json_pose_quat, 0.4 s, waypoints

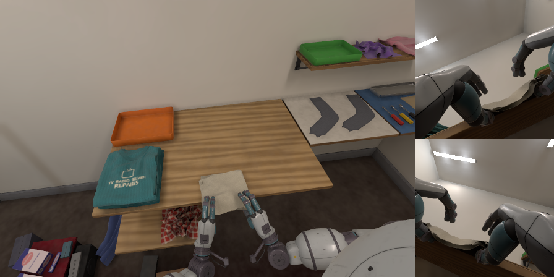R 634 -7 800, 96 28 -3, 3 2 100, 54, tips 21 19 153, 30 95 155, 6 92 155. L 651 131 797, 95 -32 -4, -4 1 -100, 52, tips 22 -19 153, 30 -90 154, 6 -92 154. Base. Camera 196 187 1660, 70 -10 -71, -21 -98 -6
{"right": {"position": [0.634, -0.007, 0.800], "rotation": [0.420, 0.429, 0.577, 0.554], "gripper": 0.054, "thumb": [0.021, 0.019, 0.153], "index": [0.030, 0.095, 0.155], "middle": [0.006, 0.092, 0.155]}, "left": {"position": [0.651, 0.131, 0.797], "rotation": [0.401, -0.420, 0.587, -0.563], "gripper": 0.052, "thumb": [0.022, -0.019, 0.153], "index": [0.030, -0.090, 0.154], "middle": [0.006, -0.092, 0.154]}, "base": [0.000, 0.000, 0.000]}

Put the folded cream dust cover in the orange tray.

{"right": {"position": [0.634, -0.007, 0.796], "gripper": 0.040, "thumb": [0.021, 0.026, 0.153], "index": [0.030, 0.085, 0.155], "middle": [0.006, 0.084, 0.155]}, "left": {"position": [0.651, 0.131, 0.794], "gripper": 0.038, "thumb": [0.022, -0.027, 0.153], "index": [0.030, -0.084, 0.154], "middle": [0.006, -0.084, 0.154]}}
